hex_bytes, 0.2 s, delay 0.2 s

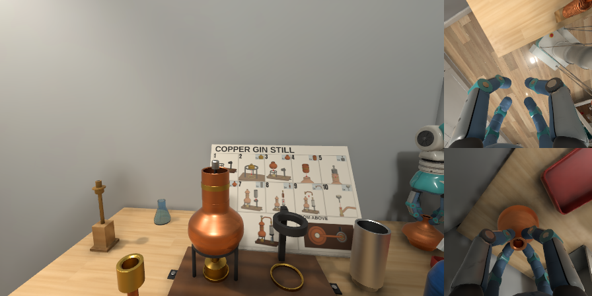R 555 263 465, 1 100 -1, -99 1 13, 19, tips 0 -15 123, 16 0 123, 0 17 123, -16 0 123. L -339 4 114, -1 100 1, 97 1 25, 32, tips 0 23 123, 22 0 123, 0 -23 123, -23 0 123. Base. Head -24 9. Camera 349, 0 16 99, 100 0 0

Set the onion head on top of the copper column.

81E8266CB800800800F90800800800800800800800800800800800800800800800800800800BEB800800800800800800800800800800800800800800800800800
